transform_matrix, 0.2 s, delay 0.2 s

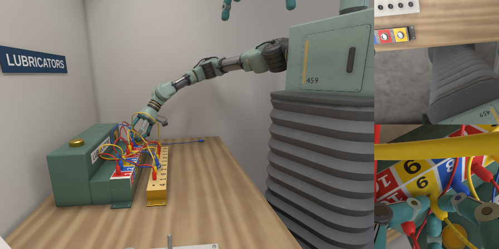R 505 -577 113, 63 12 -77, 73 23 64, 13, tips 0 -18 147, 13 3 145, -12 3 144. L 382 -22 519, 0 0 -100, 0 -100 0, 142, tips 0 82 147, 71 -41 147, -71 -41 147. Base. Camera 736 344 384, -46 -86 -23, -88 48 -3
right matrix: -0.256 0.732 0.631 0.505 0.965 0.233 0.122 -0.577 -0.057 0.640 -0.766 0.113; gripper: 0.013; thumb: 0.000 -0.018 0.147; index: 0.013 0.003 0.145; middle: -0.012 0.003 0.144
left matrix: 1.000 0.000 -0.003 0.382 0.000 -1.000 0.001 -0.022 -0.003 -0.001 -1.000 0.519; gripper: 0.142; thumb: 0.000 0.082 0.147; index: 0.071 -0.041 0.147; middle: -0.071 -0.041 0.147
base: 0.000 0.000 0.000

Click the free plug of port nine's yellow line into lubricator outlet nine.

right matrix: -0.263 0.884 0.386 0.507 0.964 0.256 0.071 -0.577 -0.036 0.391 -0.920 0.115; gripper: 0.028; thumb: 0.000 -0.020 0.147; index: 0.018 0.012 0.147; middle: -0.019 0.012 0.147
left matrix: 1.000 0.000 -0.003 0.383 0.000 -1.000 0.000 -0.023 -0.003 0.000 -1.000 0.518
